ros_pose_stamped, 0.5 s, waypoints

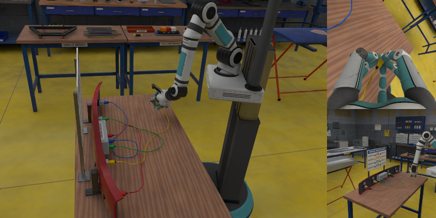R 449 86 99, 50 -58 -65, -85 -47 -24, 18, tips 0 -17 143, 13 -4 141, 9 12 141, -8 18 143, -15 -10 143. Base. Camera 345 1569 910, 3 -87 -50, -99 -8 7
pose: {position: {x: 0.4486, y: 0.0859, z: 0.0993}, orientation: {x: 0.754, y: -0.504, z: 0.405, w: 0.115}}
gripper: {position: 0.0181}
thumb: {thumb_x: 0.0000, thumb_y: -0.0167, thumb_z: 0.1427}
index: {index_x: 0.0131, index_y: -0.0043, index_z: 0.1414}
middle: {middle_x: 0.0089, middle_y: 0.0117, middle_z: 0.1411}
ring: {ring_x: -0.0078, ring_y: 0.0182, ring_z: 0.1430}
little: {little_x: -0.0152, little_y: -0.0096, little_z: 0.1428}
base: {forward: 0.0000, left: 0.0000, turn_left: 0.000}

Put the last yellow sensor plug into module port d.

pose: {position: {x: 0.4862, y: 0.1750, z: 0.1042}, orientation: {x: 0.859, y: -0.297, z: 0.417, w: 0.010}}
gripper: {position: 0.0141}
thumb: {thumb_x: 0.0000, thumb_y: -0.0166, thumb_z: 0.1426}
index: {index_x: 0.0129, index_y: -0.0037, index_z: 0.1411}
middle: {middle_x: 0.0094, middle_y: 0.0124, middle_z: 0.1414}
ring: {ring_x: -0.0083, ring_y: 0.0113, ring_z: 0.1408}
little: {little_x: -0.0121, little_y: -0.0041, little_z: 0.1404}
base: {forward: 0.0001, left: 0.0000, turn_left: 0.000}
